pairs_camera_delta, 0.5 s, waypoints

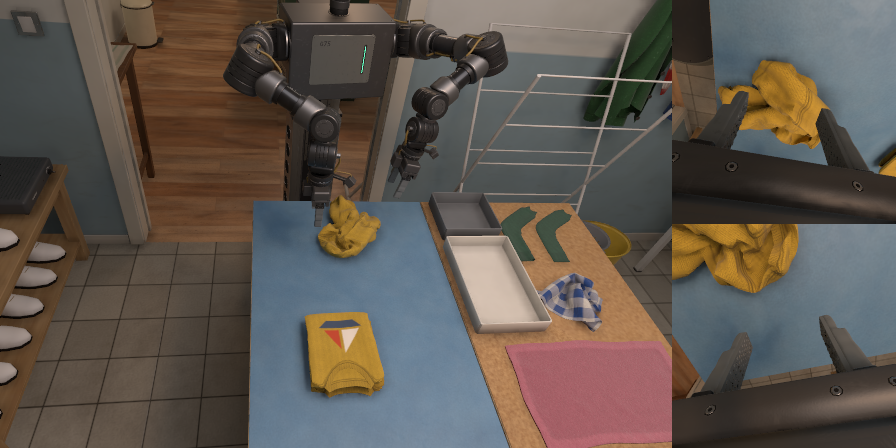R -56 -30 1353, -10 74 67, 12 68 -73, 69. L 186 -118 1467, -30 73 61, 13 67 -73, 70. Base. Camera 1889, 11 -72 -68

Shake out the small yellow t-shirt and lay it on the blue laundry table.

R: position x=-43 y=-10 z=-1 rotation rx=+1.2 ry=-0.3 rz=+0.5 | L: position x=-13 y=+13 z=-4 rotation rx=+0.9 ry=+2.3 rz=-2.3 | base forward=+0 left=+0 turn_left=+0.0
